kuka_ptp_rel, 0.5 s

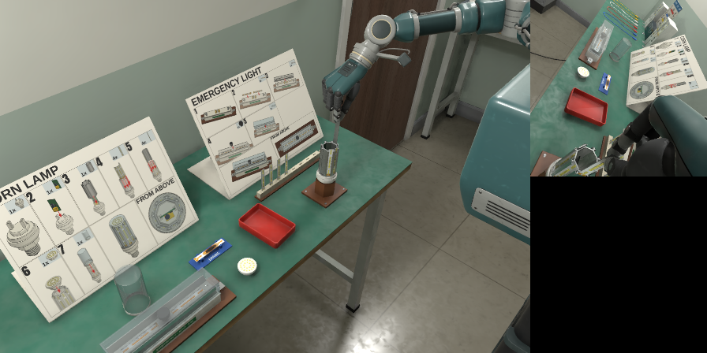R joints 88 61 -99 102 120 -49 -55, 501 -138 249, 2 9 -100, 16 98 10, 0, tips 16 40 124, 17 52 126, 6 44 64, -10 43 57, -22 41 52. Torso joints 805. Base. Camera -30 674 874, 53 -54 -66, -72 -70 0

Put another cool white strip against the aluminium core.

PTP_REL {A1 0.07, A2 -1.02, A3 -4.45, A4 -1.44, A5 1.81, A6 3.49, A7 -3.58}
GRIP(0.3)
SET_torso({t1 -8.8})
